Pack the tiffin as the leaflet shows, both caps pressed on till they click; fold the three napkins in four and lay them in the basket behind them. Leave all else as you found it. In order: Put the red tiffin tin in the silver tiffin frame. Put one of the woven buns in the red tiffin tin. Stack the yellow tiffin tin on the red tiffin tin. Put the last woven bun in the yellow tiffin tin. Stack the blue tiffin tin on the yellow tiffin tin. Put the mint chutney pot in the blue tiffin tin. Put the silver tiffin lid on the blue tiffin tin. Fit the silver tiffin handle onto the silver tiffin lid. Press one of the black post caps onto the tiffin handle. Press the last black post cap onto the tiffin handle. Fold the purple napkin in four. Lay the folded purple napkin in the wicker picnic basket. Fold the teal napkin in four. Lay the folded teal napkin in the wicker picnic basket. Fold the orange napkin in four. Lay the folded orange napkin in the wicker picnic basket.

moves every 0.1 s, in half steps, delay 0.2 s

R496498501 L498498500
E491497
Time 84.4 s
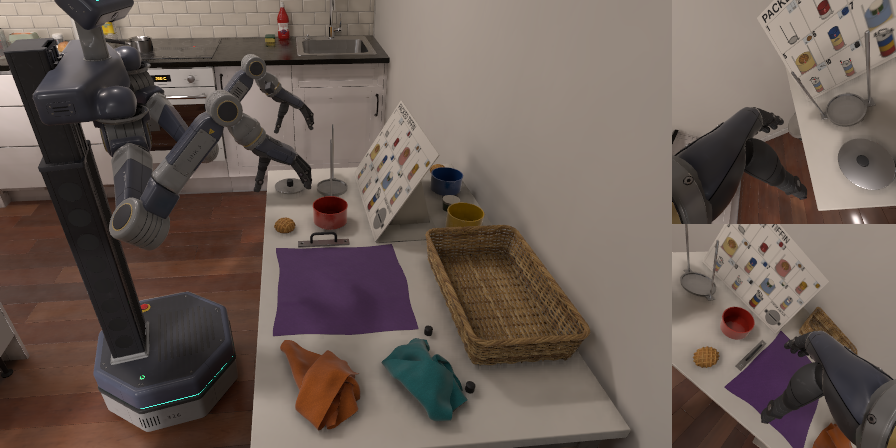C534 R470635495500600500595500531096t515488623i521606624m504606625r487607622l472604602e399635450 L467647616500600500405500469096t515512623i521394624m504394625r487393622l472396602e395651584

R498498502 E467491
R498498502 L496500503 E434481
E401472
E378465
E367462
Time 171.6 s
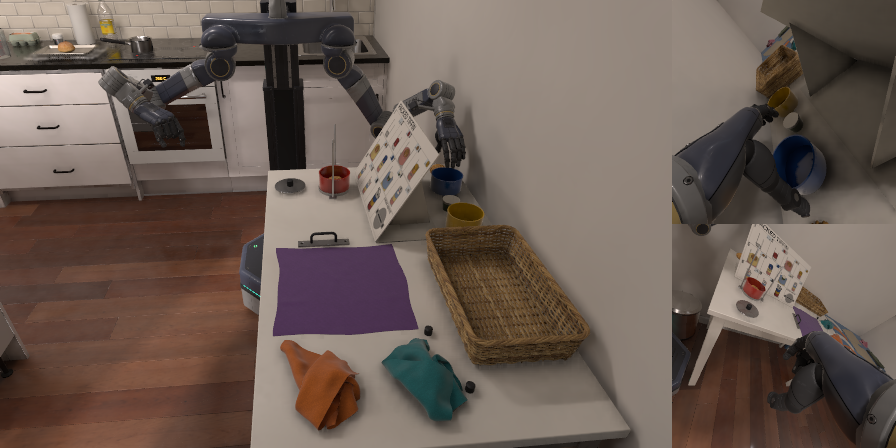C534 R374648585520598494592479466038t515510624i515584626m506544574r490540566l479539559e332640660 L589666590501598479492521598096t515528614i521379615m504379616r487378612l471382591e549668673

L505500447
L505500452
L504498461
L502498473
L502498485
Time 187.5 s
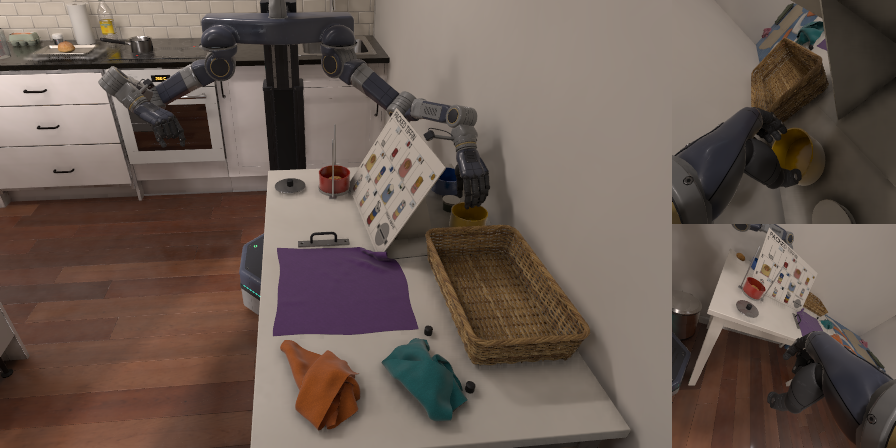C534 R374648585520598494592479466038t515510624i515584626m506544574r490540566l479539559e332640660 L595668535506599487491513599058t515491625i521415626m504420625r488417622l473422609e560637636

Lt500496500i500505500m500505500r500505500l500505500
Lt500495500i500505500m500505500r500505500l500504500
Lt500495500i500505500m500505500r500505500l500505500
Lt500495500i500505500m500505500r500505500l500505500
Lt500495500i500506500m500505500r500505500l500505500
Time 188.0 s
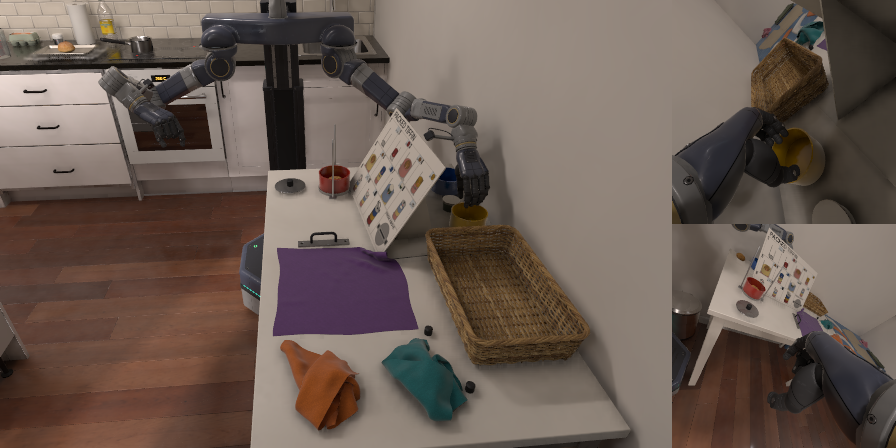C534 R374648585520598494592479466038t515510624i515584626m506544574r490540566l479539559e332640660 L595668535506599487491513599044t515484625i521423626m504428625r488425622l473429609e560637636

Lt500495500i500506500m500505500r500505500l500505500
Lt500495500i500506500m500505500r500506500l500505500
Lt500495500i500506500m500505500r500506500l500505500
Lt500495500i500506500m500505500r500506500l500505500
Lt500494500i500506500m500505500r500506500l500505500
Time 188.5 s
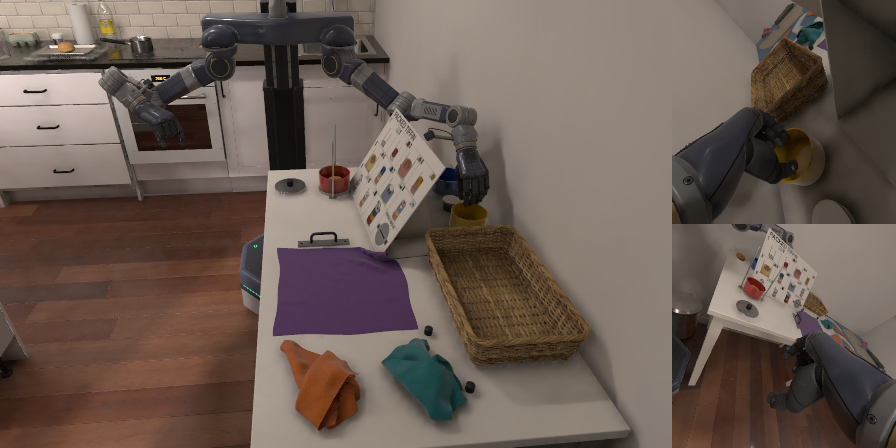C534 R374648585520598494592479466038t515510624i515584626m506544574r490540566l479539559e332640660 L595668535506599487491513599028t515477625i521432626m504436625r488433622l472437609e560637636

Lt499494500i500506500m500505500r500506500l500506500
Lt499494500i500506500m500505500r500506500l500506500
Lt500494500i500506500m500505500r500506500
Lt500494500i500506500m500505500r500506500
Lt500494500i500506500m500505500r500506500
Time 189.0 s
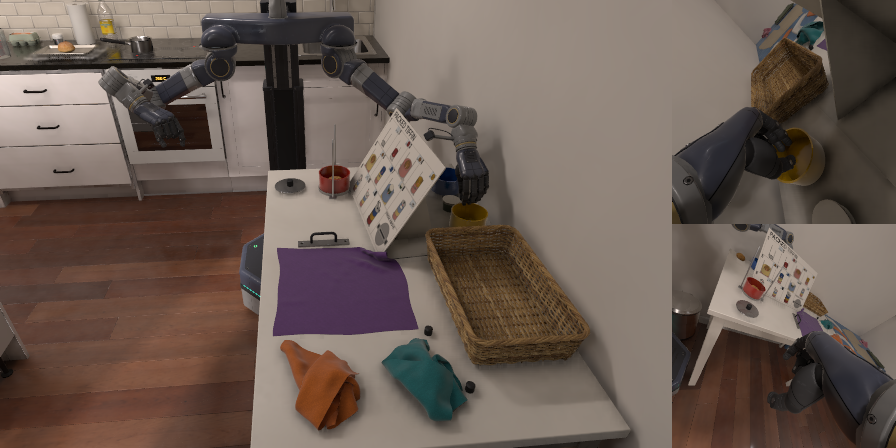C534 R374648585520598494592479466038t515510624i515584626m506544574r490540566l479539559e332640660 L595668535506599487491513599011t515469625i521441626m504444626r488442622l472445609e560637636

Lt500499500i501502500m500496500r500497500l500496500
Lt500510499i500487499m500484500r500488499l499485500
Lt500519500i500475501m500480500r500476500l499481500
L498500499503500499500t500525500i500474500m500474500r500476500l501477501
L499500497504500500500t500527500i500473500m500474500r500476501l501476499
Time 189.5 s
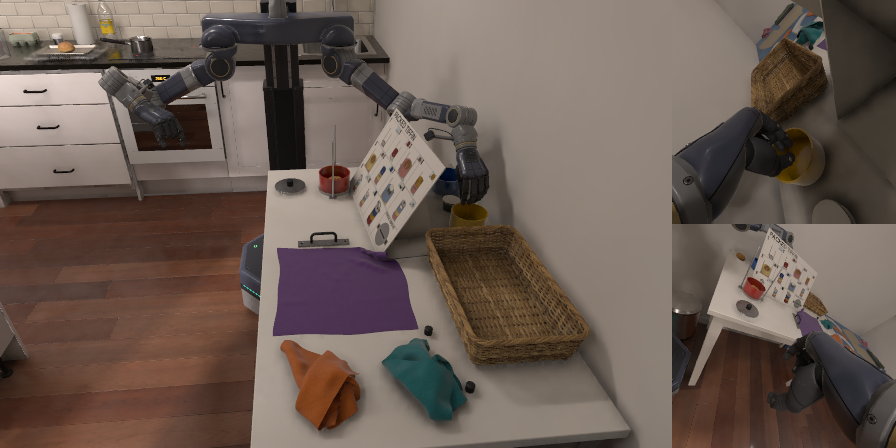C534 R374648585520598494592479466038t515510624i515584626m506544574r490540566l479539559e332640660 L595668535506599487491513599015t515469624i521440626m504438626r488439622l471437610e560637636

L498498496504500500500t500527500i500474499m500473500r500474500l499477496
L498498496506500501500t500524497i500475496m500474498r500471498l500476490
L499500495506500501500t500520495i500479493m500477495r500480496l501481491
L499500495505500499500t500514494r500486495
L499500495505500499500r500492496l500492495
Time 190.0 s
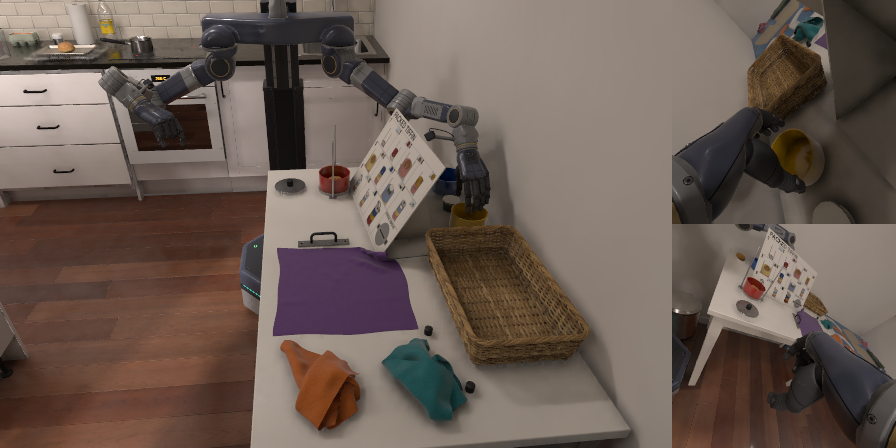C534 R374648585520598494592479466038t515510624i515584626m506544574r490540566l479539559e332640660 L594668534505600492491508599096t515509624i521396624m504397625r488396622l471400604e560634633

L498498496504500500500
L498498499504500500500
hold
L499500502
hold
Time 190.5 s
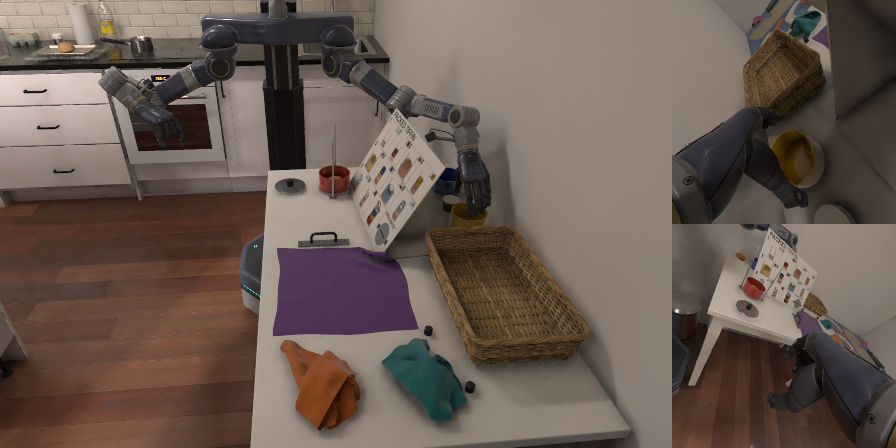C534 R374648585520598494592479466038t515510624i515584626m506544574r490540566l479539559e332640660 L594668532506600497491504600096t515520619i521387620m504386621r488385617l472388597e558630629

hold
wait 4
L501500503
L502502501
L505504499501500498500
L508506498502500497500
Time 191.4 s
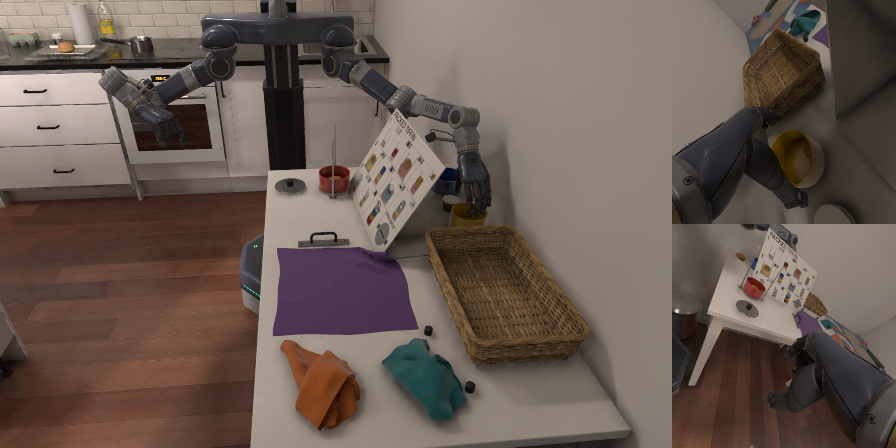C534 R374648585520598494592479466038t515510624i515584626m506544574r490540566l479539559e332640660 L594669532506600497491503600096t515520619i521386620m504386621r488385617l472388597e558630629

L510510499502500497500
L509512501502500497500
L506516501
L503518502
L499518502
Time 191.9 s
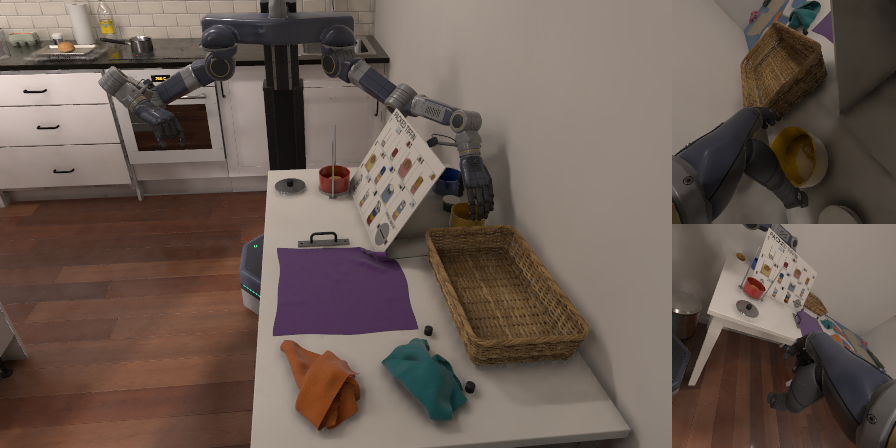C534 R374648585520598494592479466038t515510624i515584626m506544574r490540566l479539559e332640660 L597672531508600499492502600096t515520619i521386620m504386621r488385617l472388597e557628626

L499518502
L499516502
L499514502
L498508503
L498504503
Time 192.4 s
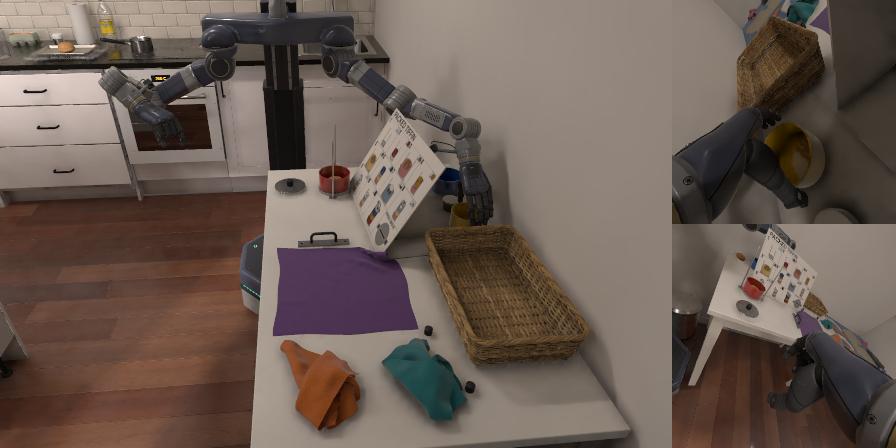C534 R374648585520598494592479466038t515510624i515584626m506544574r490540566l479539559e332640660 L597677531508600499491502600096t515520619i521386620m504386621r488385617l472388597e556629626

hold
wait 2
Lt500496503i500505503m500505503r500504503l500510506
hold
Lt500495503i500505503m500505503r500505503l500507505
Lt500494503i500505503m500505502r500506503l500501501
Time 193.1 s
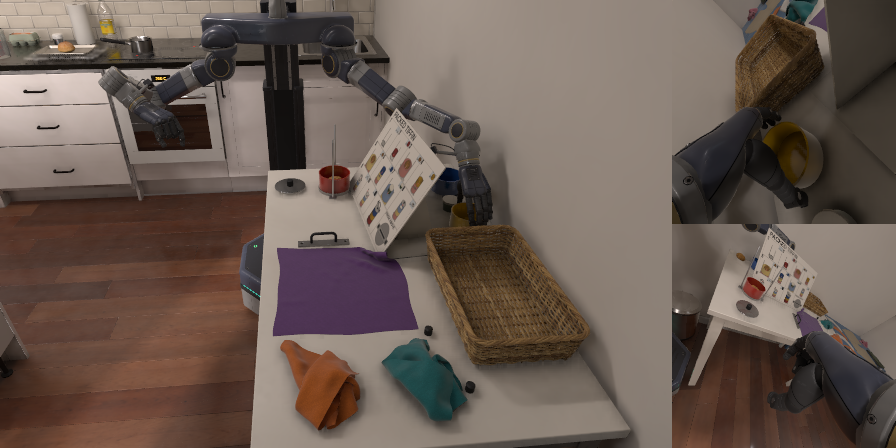C534 R374648585520598494592479466038t515510624i515584626m506544574r490540566l479539559e332640660 L597678531508600499491502600096t515519619i521387620m504387622r488386617l472391599e555629626

Lt500493502i500505502m500505501r500506502
Lt500499500i500506502m500505500r500505501l500501500
Li500501500m500505500r500505500
Lm500506500r500505500
L500502504m500506500r500505500l500498500
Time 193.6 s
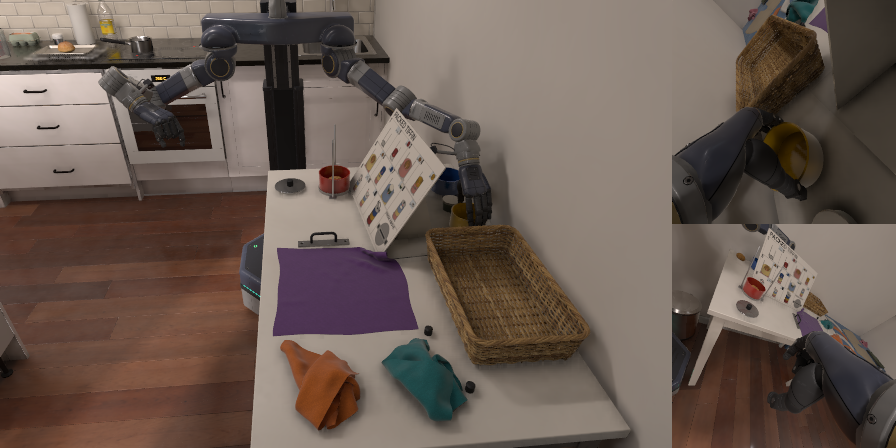C534 R374648585520598494592479466038t515510624i515584626m506544574r490540566l479539559e332640660 L597678531508600499491502600096t515514622i521395624m504396625r488395622l472398603e555629626

Li500501500m500501500r500505500l500499500
Lt500491503i500504502m500502501l501505503
Lt500483504i500508502m500504501
Lt500477505i500510503m500507501
Li500508502r500504501
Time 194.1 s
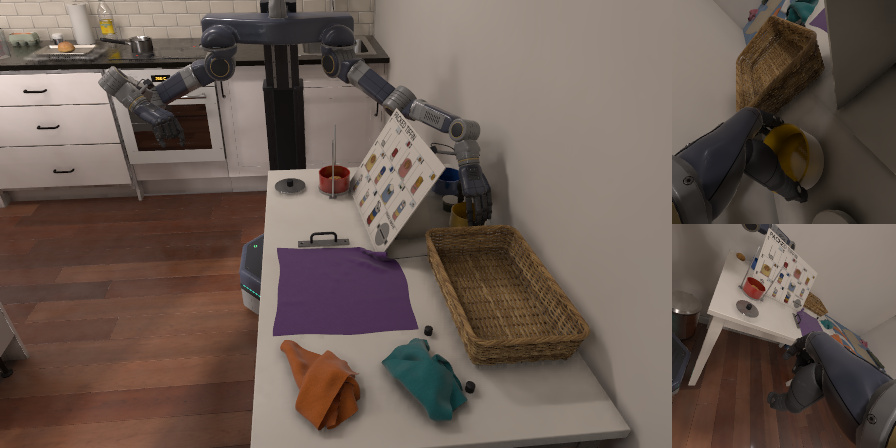C534 R374648585520598494592479466038t515510624i515584626m506544574r490540566l479539559e332640660 L597678531508600499491502600096t515515622i521397625m504399625r488402622l472398604e555629626

Lt500476505i500513502m500513500l500504502
hold
hold
Lt499474505i500509501r500503500
hold
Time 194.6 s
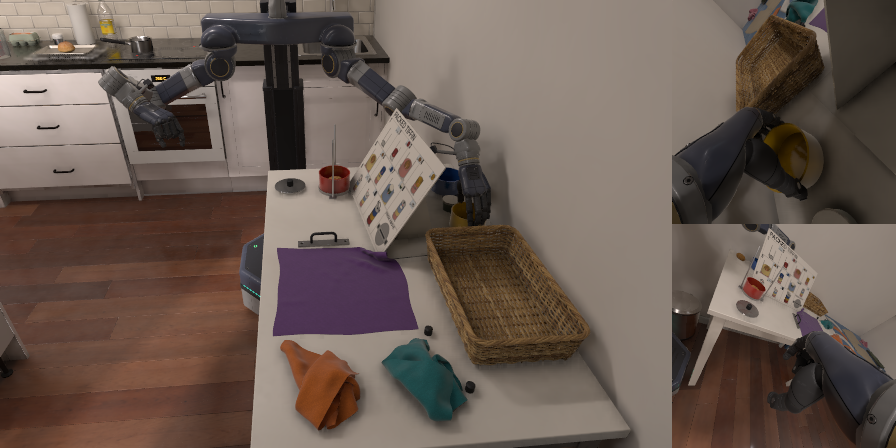C534 R374648585520598494592479466038t515510624i515584626m506544574r490540566l479539559e332640660 L597678531508600499491502600096t515514622i521401626m504399625r488402622l472405607e555629626

hold
L501498503
L501494503
L501484505
L500474507
L499464509498502499500
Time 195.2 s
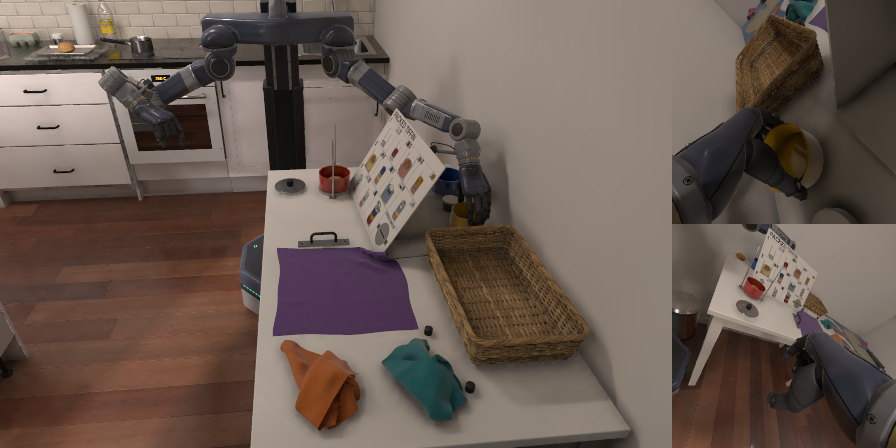C534 R374648585520598494592479466038t515510624i515584626m506544574r490540566l479539559e332640660 L597677531508600499491501600096t515513623i521401625m504399625r487402622l472406608e555629626

L499460509
L497462512
L498464515
L501466519t499475505r501504501
L500468521
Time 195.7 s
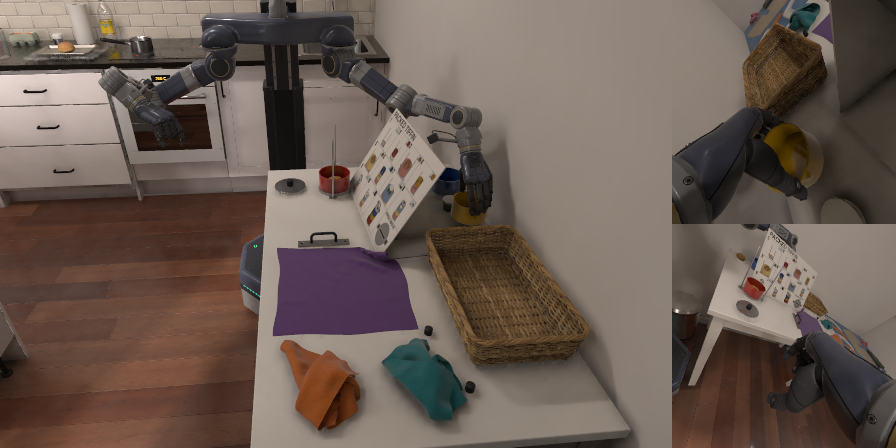C534 R374648585520598494592479466038t515510624i515584626m506544574r490540566l479539559e332640660 L597668534509600499492502600096t515513623i521401625m504399625r487402622l472406608e558629628

L498470524
L496474527
L497482533e516510528
L496488535
L497492537
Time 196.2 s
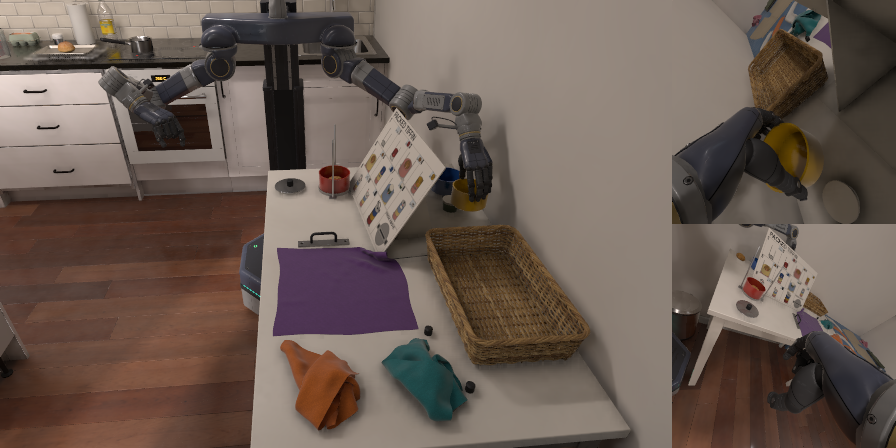C534 R374648585520598494592479466038t515510624i515584626m506544574r490540566l479539559e332640660 L597661540509600498492502600096t515513623i521401625m504399625r488402622l472406608e562631634

L497496537
L497498537
L495498536t498476505r501503500
L497498537
L497498537
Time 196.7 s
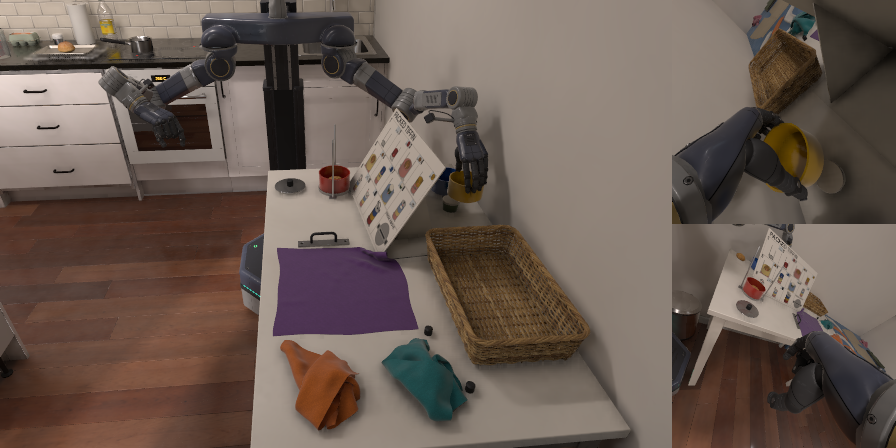C534 R374648585520598494592479466038t515510624i515584626m506544574r490540566l479539559e332640660 L596660549509600498492502600096t515514623i521401625m504399625r488402622l472406608e565636642

L497496537
L495496536
L496498535
L497498529
L498498520
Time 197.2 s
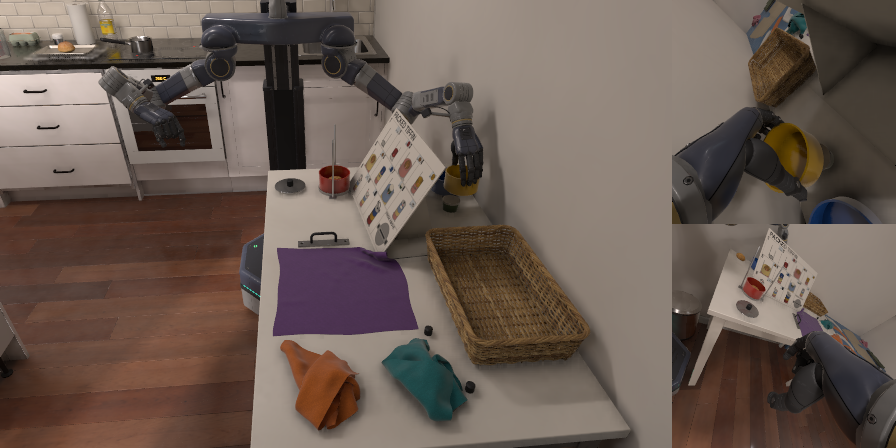C534 R374648585520598494592479466038t515510624i515584626m506544574r490540566l479539559e332640660 L595660559509600498492502600096t515514622i521401625m504399625r488402622l472406608e566642650

L499498513
hold
hold
hold
L498496508
L497494517
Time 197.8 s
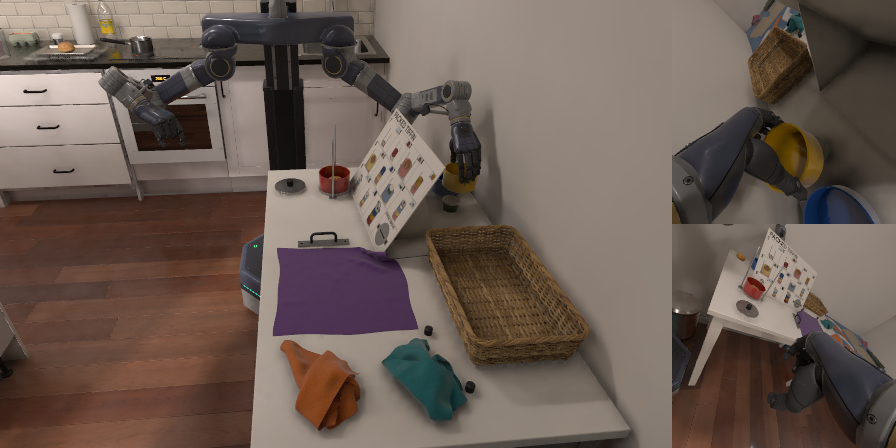C534 R374648585520598494592479466038t515510624i515584626m506544574r490540566l479539559e332640660 L595660562509600499492502600096t515514622i521401625m504399625r488402622l472406608e566644653

L495492529e504504521
L493490540500498500500
L492492549
L491494555t499476505i499509502r500504501
L492494558
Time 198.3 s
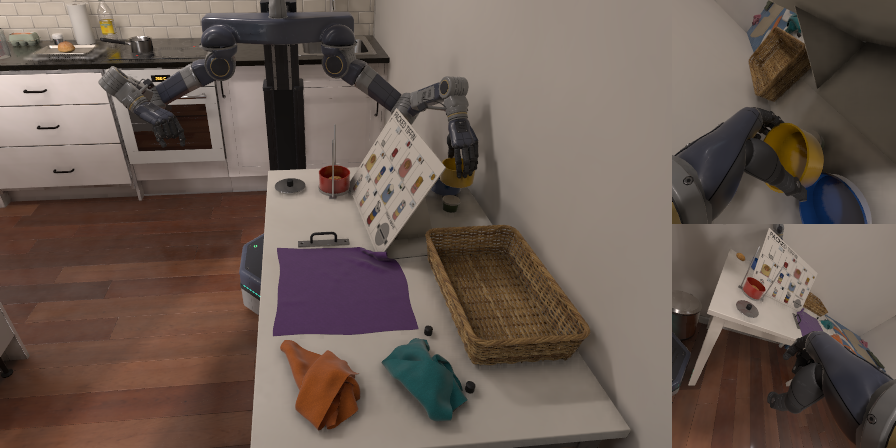C534 R374648585520598494592479466038t515510624i515584626m506544574r490540566l479539559e332640660 L594658569509600499491502600096t515514622i521401625m504399625r488402622l472406608e566646658

L492496558
L489498558
L489498558e494516538
L492498558
L492498558
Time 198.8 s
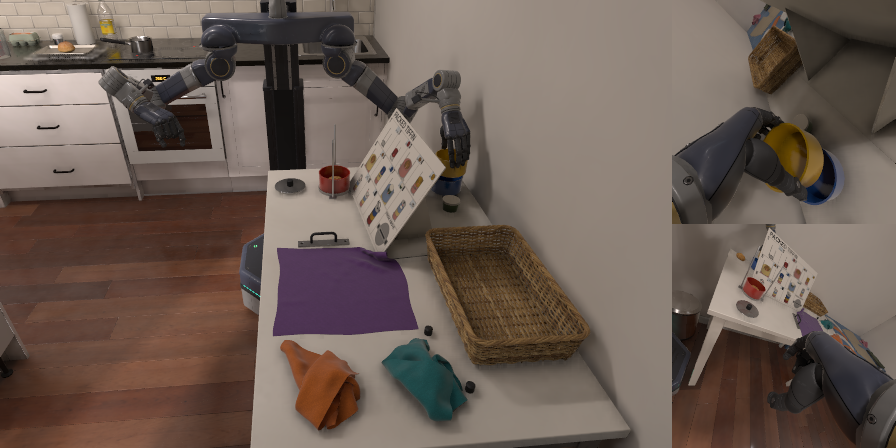C534 R374648585520598494592479466038t515510624i515584626m506544574r490540566l479539559e332640660 L591658585509600498491502600096t515513623i521400625m504399625r488402622l472406608e564652668

L490496552
L493498544
L495498532
L498498520
L498498511
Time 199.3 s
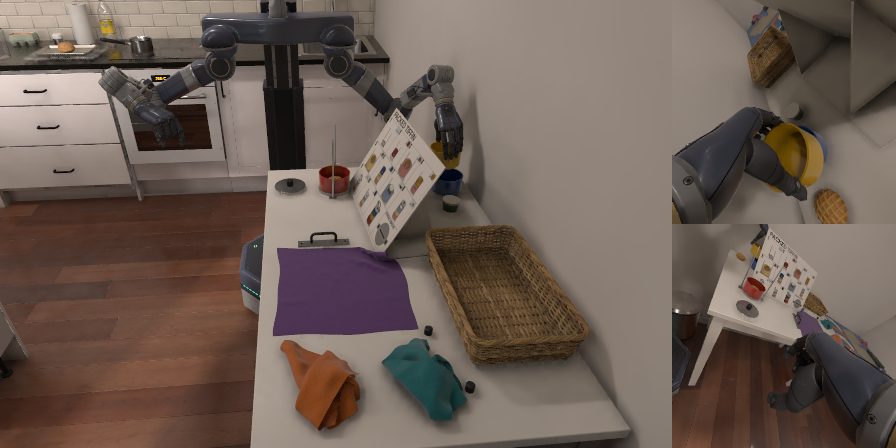C534 R374648585520598494592479466038t515510624i515584626m506544574r490540566l479539559e332640660 L589657598509600498491502600096t515513623i521400625m504399625r488402622l472406608e561657677

hold
hold
hold
R499494502 L500494500
R499484502e500484500 L500482500e503480502
R501468503e500468500 L499466502e503464502
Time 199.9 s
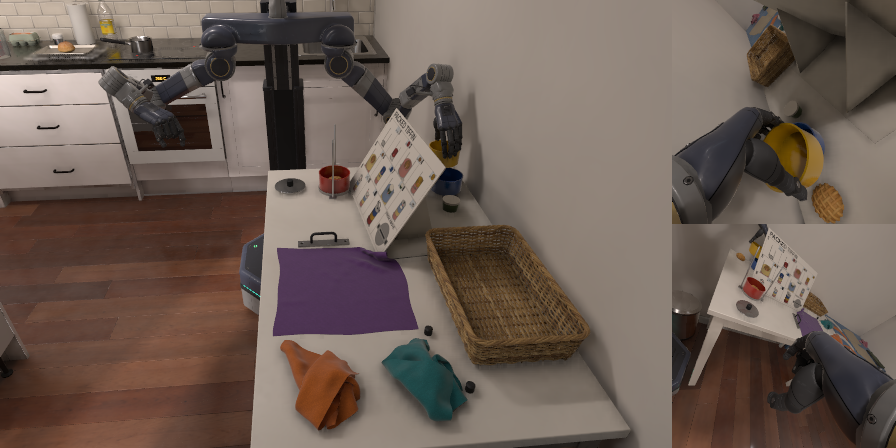C534 R374648585520598494592479466038t515510624i515584626m506544574r490540566l479539559e332640660 L589657600509600499491502600096t515513623i521400625m504399625r488402622l472406608e561657678

R500454504e499458497 L500452504e503456499
R498448503e499454495 L500448504e505454496
R499452502e498454496 L499450502e504454498
R500460500e501460498 L500458500t498477505r501503500e501458498
R499460502e501460498 L499460502e500458500
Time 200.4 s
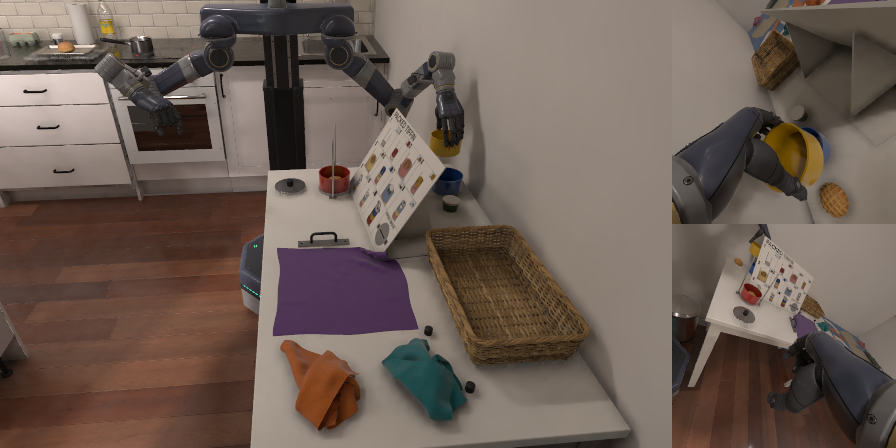C534 R374637585520598494592479466038t515510624i515584626m506544574r490540566l479539559e331631660 L589646600509600499492502600096t515513623i521400625m504399625r488402622l472406608e562648678

R499458502e500458500 L499458502e500458500
R501462503e500460500 L499460502e498460499
R501474503e502468504 L501472503e495468501
R499488502
hold
